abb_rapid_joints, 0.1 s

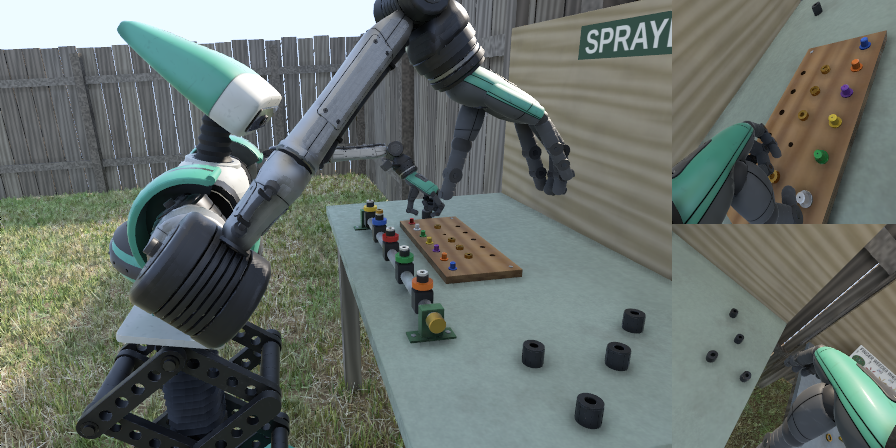R joints 133 80 -74 102 -89 99 -159, 453 -397 356, 1 0 -100, 100 0 1, 96, tips 15 -12 123, 21 106 124, 4 106 125, -13 107 122, -28 104 102. L joints 92 67 -78 72 108 -61 -38, 613 403 64, -1 -2 -100, -80 60 -1, 23, tips 17 -20 106, 16 -74 107, 6 -43 74, -10 -40 66, -21 -39 59. Torso joints 179. Base. Camera 217 -890 485, 9 95 -31, 99 -11 -5
T_ROB_R: MoveAbsJ [133.1,80.1,-74.5,101.9,-89.2,99.5,-158.5], vmax, fine, tool0;
T_ROB_R: g_MoveTo 96.0;
T_ROB_R: Set_thumb [15.0,-12.1,123.1];
T_ROB_R: Set_index [21.1,105.7,124.2];
T_ROB_R: Set_middle [3.9,106.3,125.3];
T_ROB_R: Set_ring [-12.5,106.7,121.6];
T_ROB_R: Set_little [-28.1,104.4,102.2];
T_ROB_L: MoveAbsJ [92.2,66.7,-78.4,71.6,108.4,-60.9,-37.9], vmax, fine, tool0;
T_ROB_L: g_MoveTo 23.5;
T_ROB_L: Set_thumb [16.7,-20.1,106.1];
T_ROB_L: Set_index [16.4,-73.7,107.3];
T_ROB_L: Set_middle [6.1,-43.5,73.9];
T_ROB_L: Set_ring [-9.8,-40.3,65.9];
T_ROB_L: Set_little [-21.3,-38.7,59.3];
Set_torso [179.4];
Set_base [0.0,0.0,0.0];

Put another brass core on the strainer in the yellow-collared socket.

T_ROB_R: Set_thumb [14.9,-12.0,123.1];
T_ROB_R: Set_index [21.1,105.6,124.2];
T_ROB_L: MoveAbsJ [91.2,57.6,-77.3,56.0,109.0,-62.1,-45.5], vmax, fine, tool0;
T_ROB_L: g_MoveTo 23.9;
T_ROB_L: Set_thumb [16.3,-19.4,106.5];
T_ROB_L: Set_index [16.0,-73.7,107.2];
T_ROB_L: Set_middle [6.1,-43.6,73.3];
T_ROB_L: Set_ring [-9.9,-40.0,65.2];
T_ROB_L: Set_little [-20.7,-38.8,58.9];
Set_base [0.1,0.1,0.0];
